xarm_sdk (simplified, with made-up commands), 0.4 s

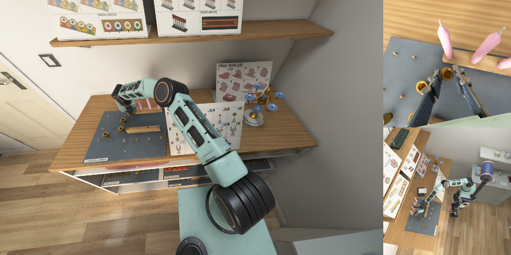R 666 473 68, 42 21 -88, 44 -90 0, 29. Base. Head -7 53. Camera -6 127 716, 60 -7 -80, -11 -99 0
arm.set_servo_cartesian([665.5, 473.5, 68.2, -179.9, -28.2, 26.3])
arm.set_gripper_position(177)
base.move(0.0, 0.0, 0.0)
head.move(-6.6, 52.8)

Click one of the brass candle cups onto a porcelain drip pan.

arm.set_servo_cartesian([658.9, 407.2, 124.4, -179.7, -28.3, 21.2])
arm.set_gripper_position(116)
